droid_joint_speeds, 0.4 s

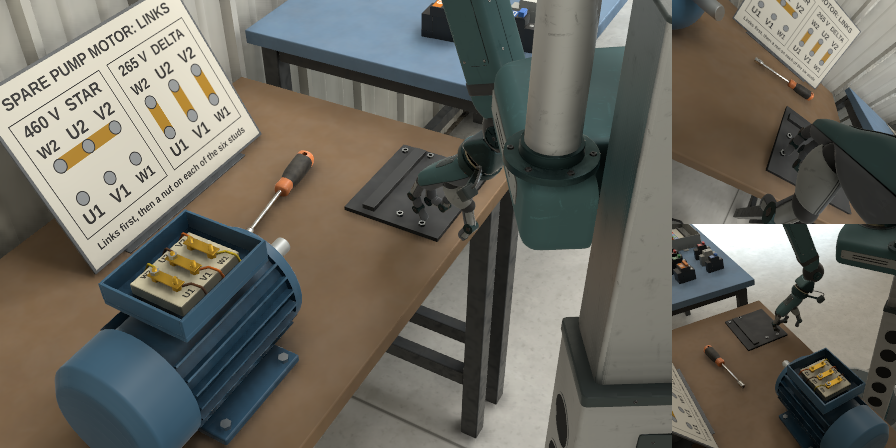R joints -46 69 135 -56 0, 275 241 30, -5 -5 -100, 70 71 -7, 41, tips 15 8 118, 16 85 119, 7 44 74. Torso joints 774. Base. Camera -720 336 868, 77 5 -64, 1 -100 -6

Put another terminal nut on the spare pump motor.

[0.03, -0.01, -0.12, 0.03, -0.01, 0.80, 0.006, 0.034, -0.022, 0.005, -0.032, -0.011, 0.000, 0.000, 0.000, 0.000, 0.000, 0.000, 0.000]
